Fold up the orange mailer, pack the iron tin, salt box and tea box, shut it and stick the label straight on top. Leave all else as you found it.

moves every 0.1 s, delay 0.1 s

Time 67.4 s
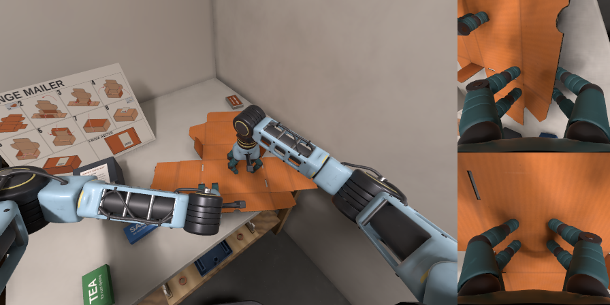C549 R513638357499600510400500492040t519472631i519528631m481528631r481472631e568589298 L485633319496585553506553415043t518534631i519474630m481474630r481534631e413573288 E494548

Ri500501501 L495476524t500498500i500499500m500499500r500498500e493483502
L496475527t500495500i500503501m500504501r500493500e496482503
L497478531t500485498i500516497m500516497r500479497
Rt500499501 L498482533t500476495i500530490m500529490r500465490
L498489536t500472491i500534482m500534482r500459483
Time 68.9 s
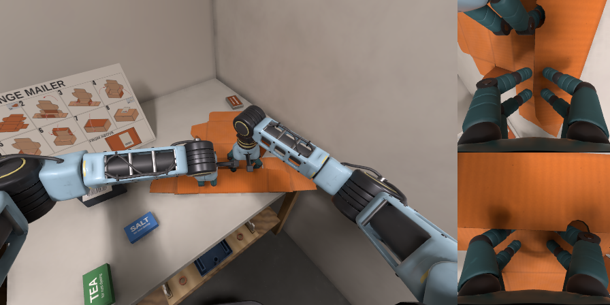C548 R513638357499599510400500492039t518472631i519528631m481528631r481472631e568589299 L483628347498585552504552415013t518520628i519490626m481490626r481518628e414568292 E494548

L500489482r500504501
Rt501497500i500502500 L501486473r500503501
L502486467t500502501r500501500
R501502499t501494500i500505500m500503500r500497500 L502489467r500499500
R501490499t501493501i500506501 L502492469
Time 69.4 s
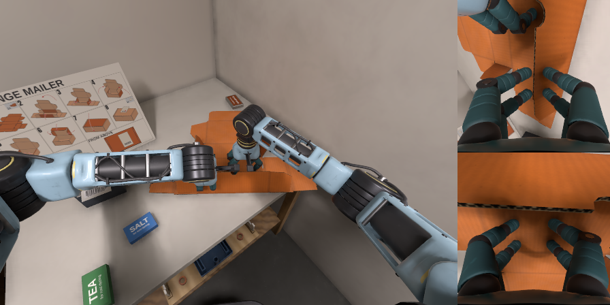C549 R513638357499600509400500492040t518472631i519528631m481528631r481472631e568589298 L483624339498585553504553415014t518520629i519490627m481490626r481522630e412566290 E494548

R503478499504501500500t500510501i500490501m500488500r500512500 L502490472e496496499
R506467497509501501500t500512500m500488500r500512500 L502484472e497492500
R513459494514503501500t500513500i500487500m500488500r500513500 L501478474t500499499
R521454492518507502500t500507498i500490497m500491497r500509497 L501476478
R533457493518515504500t500517493i500476489m500476489r500524489 L495477484t500501500i500492502m500492502r500501501
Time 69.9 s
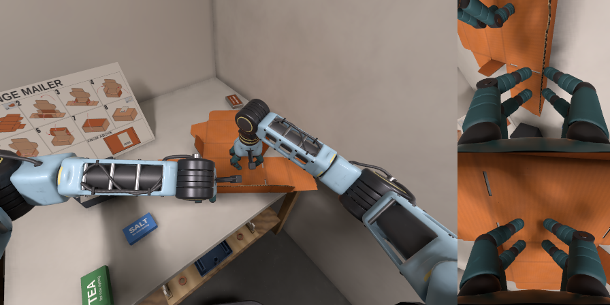C549 R514630355499599517400500493023t519480631i519520632m481519631r481481631e572588297 L484619327498585553504553415015t518521630i519490627m481490626r481521629e410564288 E494548

R544468496514527506500t500505499i500492498m500493498r500507498 L483479491t500502501i500490503m500489503r500502501
R553483499509536509500t500509497i500486495m500487495r500514495 L467485500498499501500t500499502i500496504m500496504r500498501
R557495501504542510500t500494504i500510505m500509505r500491505 L453494512495499501500i500499503m500499503r500497501
R559502502501545511500t500494503m500509504r500491504 L444504523492499502500t500497501
R559505502500545512500 L440511531491498502500t500495500i500502500m500502500r500496500e466493474
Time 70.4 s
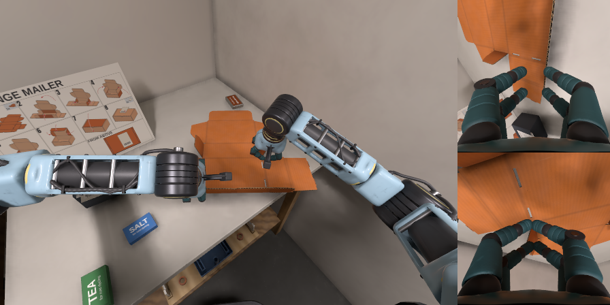C549 R531619355500594534404490527000t519491629i519505627m481507628r481493628e587589290 L476612325497586552504552414021t518521631i519483631m481483630r481520631e402561285 E494548

R559505503500546512500 L439515534490498503500t500497499i500504499m500503499r500497499
R560506503500545512500 L440515535490498503500t500490496i500517494m500516494r500484494
R560505503500546512500 L440516535489499503500t500496499i500506498m500505498r500494498
R560506502499545512500 L439516536489499502500t500491497i500513494m500513495r500486495
R560508501499544512500e518499482 L440519533490499502500t500503502i500491503m500492503r500506503
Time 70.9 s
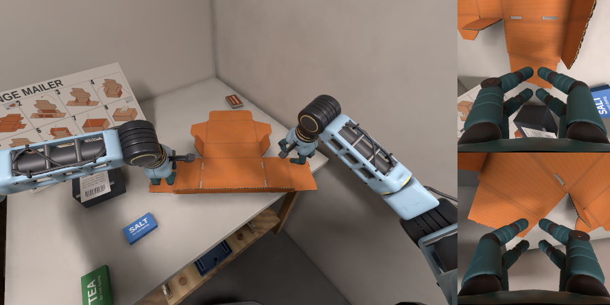C549 R554621356505595532441477577014t519485631i519515631m481515631r481485631e597591281 L452617338493592539504539408002t518512629i519493628m481493628r481509628e391559276 E494548

R560513500499542511500e518499480 L441523529491498502500
R554520498500535509500 L448528519493499502500i500490504
R544528494500523505500 L459532507496499502500
R529527493 L473529498
R516519494 L485519495
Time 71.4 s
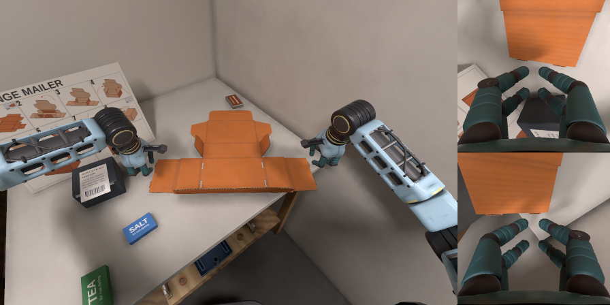C549 R577627356507596528492473596014t519485631i519515631m481515631r481485631e604591273 L430627348491596527505527404013t518515631i519485631m481486631r481515631e389561273 E494548

hold
hold
hold
hold
R499507496500502500500 L500507506500502500500
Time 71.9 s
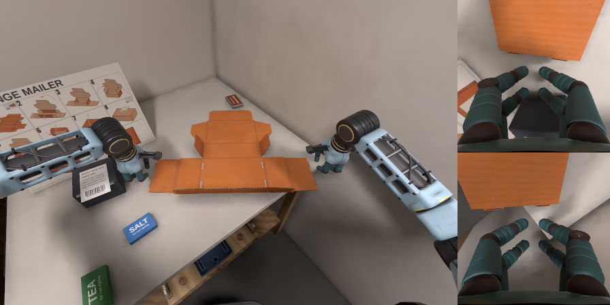C549 R581632355507596528495473596014t519485631i519515631m481515631r481485631e606591270 L426632347490596527505527404013t518515631i519485631m481485631r481515631e388563271 E494548

R498514493500503500500 L499513512500503500500
R498518493500503500500 L499518513500503500500
R498516495 L500517509
R495511497 L504512503
R492505498501501500500 L508506500501501500500
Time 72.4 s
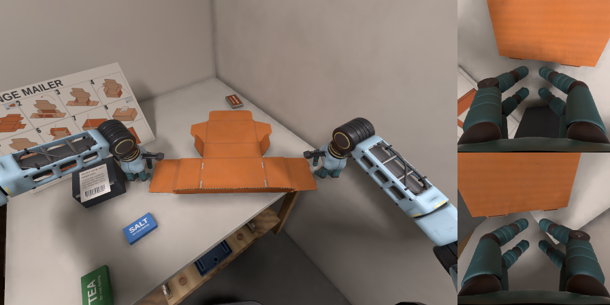C549 R580637353508596527498473596014t519485631i519515631m481515631r481485631e606593268 L426637351491596527502527404013t518515631i519485631m481485631r481515631e390565274 E494548

R490501499 L511502499e505500505
R489499499 L511500499t500501501e505497506
R491497499 L508498499e504497505
R493496499 L507496500t501503501
R494493499t501499500 L507493499
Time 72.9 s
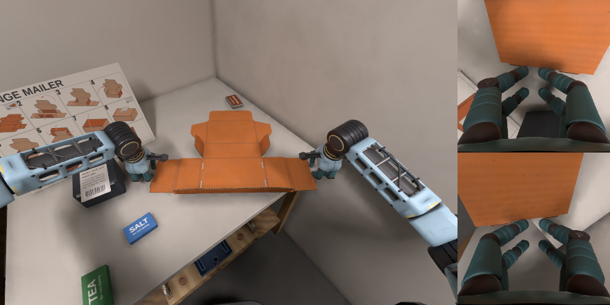C549 R578637353509596528498472596014t517485631i519515631m481515631r481485631e604594269 L429638351490596527501528404013t517514631i519485631m481485631r481515631e392565275 E494548

R493490499 L507490499
R492487498 L508487499
R490486498 L510485499
R489485499t503499500 L511484499
R488486499t504499500 L512484499t503501500
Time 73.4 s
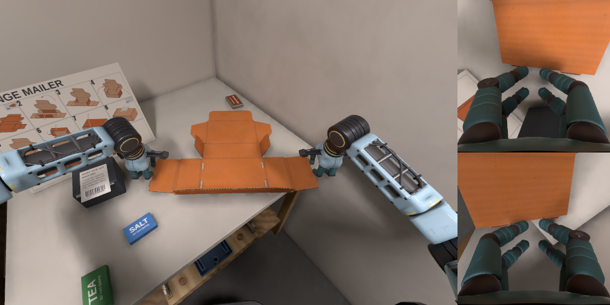C549 R577633353510595528498472596013t516485631i519515631m481515631r481485631e605593270 L430634351490596527501528404014t516516631i519485631m481485631r481515631e392564276 E494548

R487486499 L514485499t504501500
R485486499t505499500 L515485499
R484486499 L517485500t505501501
R482486500t506498501 L518485500t505502501
R482488500t506497501 L518487501t506503501
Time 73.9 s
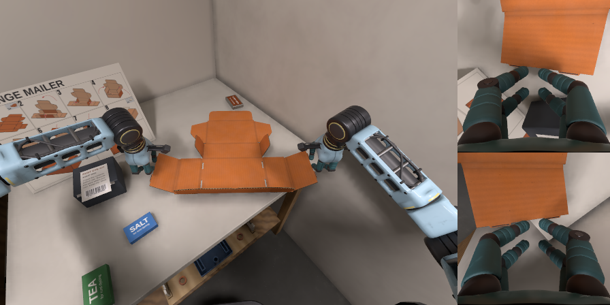C549 R574626354510595528498472596012t517487630i519515631m481515631r481485631e604593273 L433627352489596528501528404012t516514630i519485631m481485631r481515631e392562277 E494548

R485492501t505496501 L515491502
R495501501t503495502 L505500501t505505502
R507509501t503494502 L494508501t504505502
R516511501 L485510501t503505502
R518506501t502494503 L483506500t503505502
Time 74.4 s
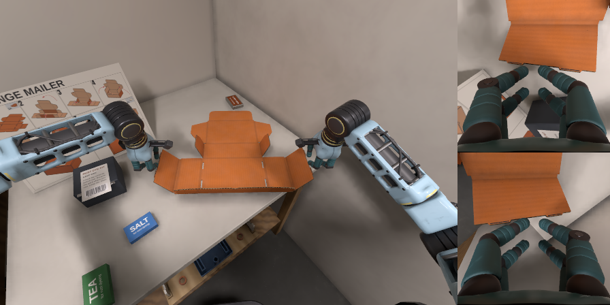C549 R572624354508596528498472596012t521487630i519515631m481515631r481485631e603592275 L435624352491596527501528404012t521514630i519485631m481485631r481515631e393561278 E494548

R507492502t501494503 L491492495t502505502
R492477501500499500500t500489502i500507500m500506500r500494500 L502477487500501500500t499501501i500501500r500499500
R472467501500491498500t499482500i500513500m500513500r500487500 L516466477502509501500t496492497i500510496m500509497r500491497e490485491
R455467501499481495500t499483499i500512500 L526465469503519501500t496483493i500521490m500520491r500480491
R445478501499470492500t497496499 L529475465504530501500t498478489i500530483m500529484r500471484
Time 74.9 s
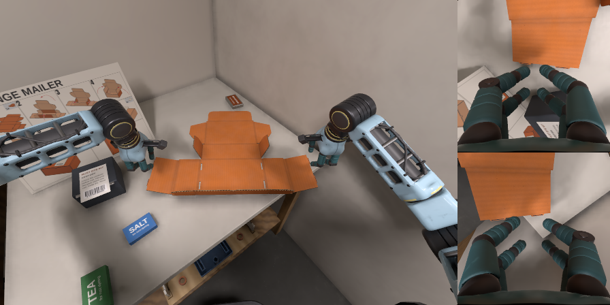C549 R570619354508596528494473596037t521470632i519523631m481523631r481477631e603591275 L434618347492595529497529404006t520513630i519490629m481489629r481510629e389559274 E494548

R440492500498461490500t497504499 L529487465504537501500t499504502i500494503m500494503r500505503
R440502499498456490500 L528496466505541501500t500503502i500496503m500497502r500503502
R439507499498454490500 L528500466505542501500t500505503i500491504m500493503r500507503
R440509498498453490500 L528502467506543501500
R440509498498453489500t500501500 L528503467506543501500m500497502e491500485
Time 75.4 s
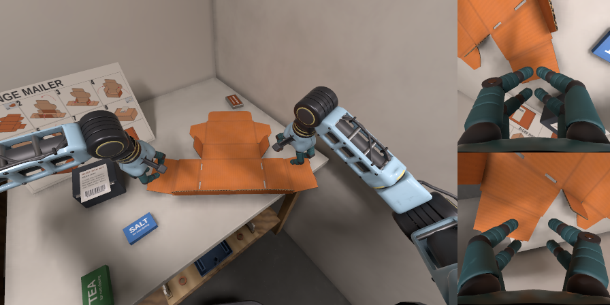C549 R547616354506596529442479579041t518471631i519528631m481528631r481472631e594590285 L446614334507593536451534420005t519512631i519490630m481490630r481510630e384557267 E494548

R440509498498453489500 L528503467506543501500i500498501m500499501
R440509499498453490500 L528503467505543502500
R440511499498453490500 L528503467505543501500
R443514499497455491500 L527503468505543501500
R453524499493463493500 L524503472505538501500
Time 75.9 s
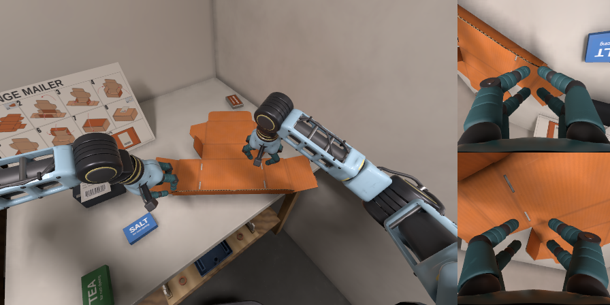C549 R523621354502596528404494528041t518471631i519528631m481528631r481472631e582589293 L458615322525591533415537463009t519513631i519487631m481488631r481513631e380557262 E494548

R467534499488474496500 L520502476504532501500
R482539500486485498500 L514501484503521500500
R492537499487493500500
R498529499
R501521499 L502500498500501500500
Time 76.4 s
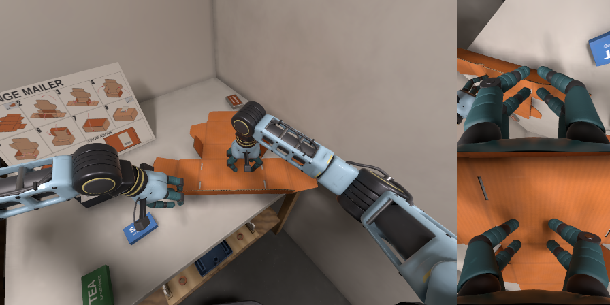C549 R512634354500599513400500498041t518471631i519528631m481528631r481472631e570588297 L464616314535589527407538496009t519513631i519487631m481488631r481513631e380558260 E494548

R501516499499500500500 L501500499
R501513499
hold
R501508499
hold
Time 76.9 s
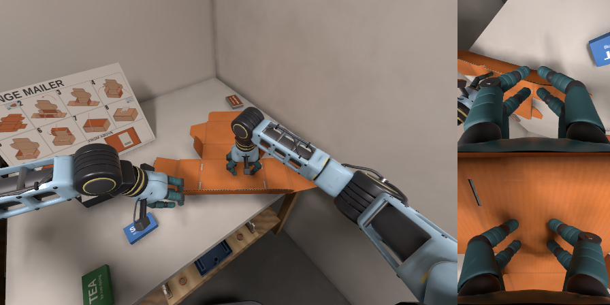C549 R512638355500599511400500498041t518471631i519528631m481528631r481472631e569590298 L464616315535589527407538497009t519513631i519487631m481488631r481513631e380559261 E494548

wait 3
L501499501
Rt501501501i500501501
hold
hold
Rt501502500 L496514498504500500500
L492528497508500500500
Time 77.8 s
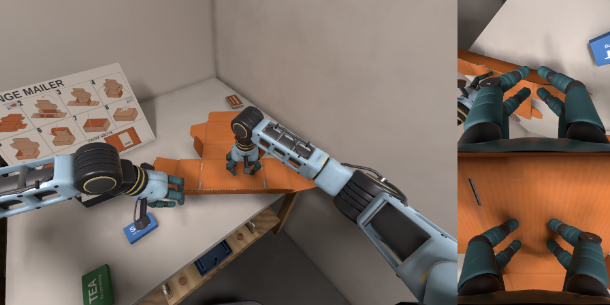C549 R512638355500599510400501498041t519471631i519528631m481528631r481472631e568589298 L464616315535589527407538497009t519513631i519487631m481488631r481513631e380558261 E494548

Ri500501501 L490540497506500500500e496510489
L491541500
L492531507500500500500
L494518513499501500500
Rt500502501 L495507521499502499500
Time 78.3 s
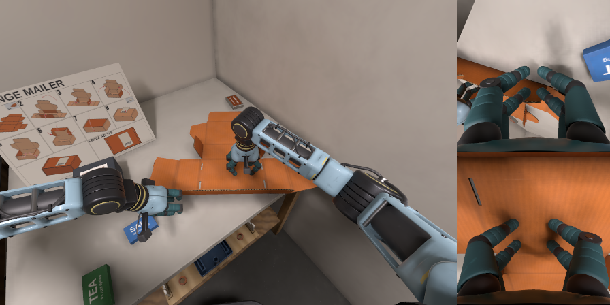C549 R512638355500599510400500497041t519471631i519528631m481528631r481472631e568590298 L461630316536588532408538499009t519513631i519487631m481488631r481513631e379562258 E494548

L496502528500504497500
Ri500501502 L499500532500506495500
L501500534500509493500
L506501533499511491500
Rt500502500i500501501 L511501531499514490500
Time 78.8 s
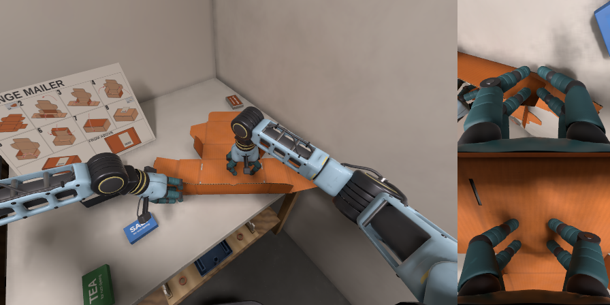C549 R512638355500599510400500498040t519471632i519528631m481528631r481472631e568589298 L460631326543586528410543506009t519513631i519487631m481488631r481513631e381563262 E494548

L516501528499518489500m500499500
L519501524499522490500
L522503519499525491500m500497501
L523504514499527493500
Ri500502501 L525505509499528495500
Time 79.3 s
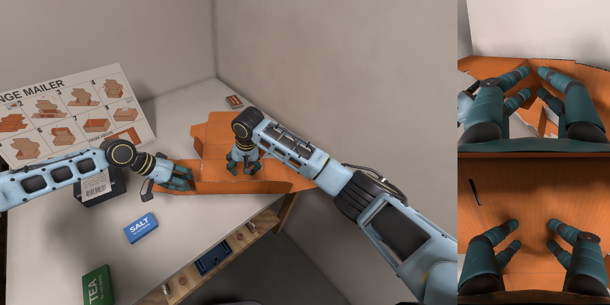C549 R512638355500599510400500498040t518471632i519528631m481528631r481472631e568590298 L466632336559580511421555527009t519513631i519487631m481489630r481513631e388567270 E494548

Rt500502499 L525505506499528497500m500497501
Ri500502500 L524504504500523499500m500497501
L521503503500517500500m500497501e525503520
Rt500503500 L515502501m500497501
Ri500502501 L509498501502505501500m500499500
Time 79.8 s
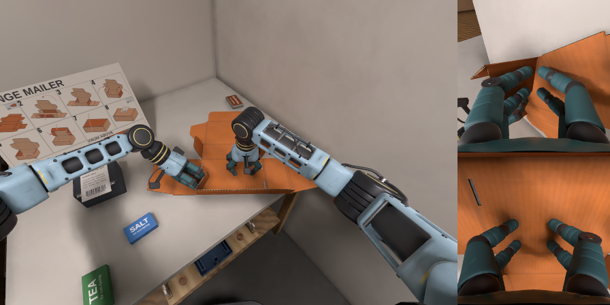C549 R512638355500599510400500498041t518471630i519528631m481528631r481472631e569589297 L475633338562578490436558550005t519513631i519491630m481487631r481513631e399572280 E494548

L503482503507501501500i500495502m500501500
L500464506512500500500i500494502
L498449508516499500500i500493502
L496445508517499500500t500505500i500490501m500494500r500506500e480476489
Ri500502502 L491457506513495502500t500513500i500486500m500486500r500513500e482478489
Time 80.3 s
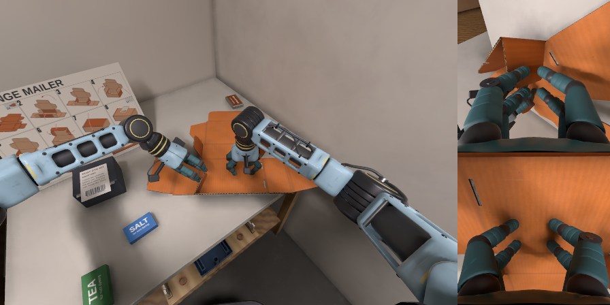C549 R512638355500599510400500498041t518472631i519529631m481528631r481472631e568589298 L476622340562579499436551558010t519513631i519486631m481487631r481513631e398568280 E494548

L485472504507489504500i500485499e483480488
Rt501502501 L477484503503482506500i500491499m500492499
L470488503500477507500i500498500m500497500
L466489503500474508500
L464490503499472509500i500502500
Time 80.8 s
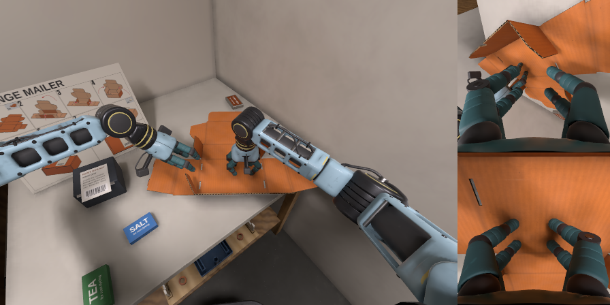C549 R512638355500599510400500498040t519472631i519528631m481528631r481472631e568590298 L468613342554582518423541549036t519526631i519473631m481474631r481525631e390560275 E494548

Ri500502501 L461493503498471509500
L457497503497472510500
L450511503492477509500
L446523503488483507500e494497492
Rt500502500 L449531502486490504500e498503497
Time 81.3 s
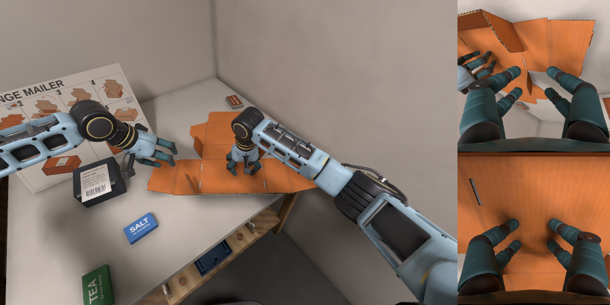C549 R512638355500599510400500498040t519472631i519528631m481528631r481472631e568590298 L450612344535589530406531516035t519526631i519474631m481474631r481526631e384556268 E494548

L458531501486495502500
L473522500
hold
hold
hold
